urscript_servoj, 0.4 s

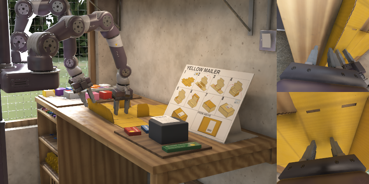R joints -14 62 7 88 30 22 -104, 485 -36 867, 1 20 -98, -100 1 -1, 47. L joints -30 11 64 103 1 -21 -61, 341 28 917, 34 -19 -92, 94 2 35, 34. Torso joints 802. Base. Camera -375 -1799 1316, 47 86 -17, 88 -48 0
servoj([-0.2505, 1.0901, 0.1223, 1.5335, 0.5314, 0.3861, -1.8067]) # right
rq_move(127) # right
servoj([-0.5208, 0.1846, 1.1118, 1.8035, 0.0092, -0.3613, -1.0709]) # left
rq_move(164) # left
set_torso([0.802])
set_base([0.000, 0.000, 0.0000])

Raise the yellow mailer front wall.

servoj([-0.2519, 1.1117, 0.1387, 1.5194, 0.5758, 0.3680, -1.8544]) # right
rq_move(125) # right
servoj([-0.4844, 0.2994, 1.0904, 1.6788, 0.0184, -0.3378, -1.1117]) # left
rq_move(78) # left
set_torso([0.801])
set_base([0.000, 0.000, -0.0001])
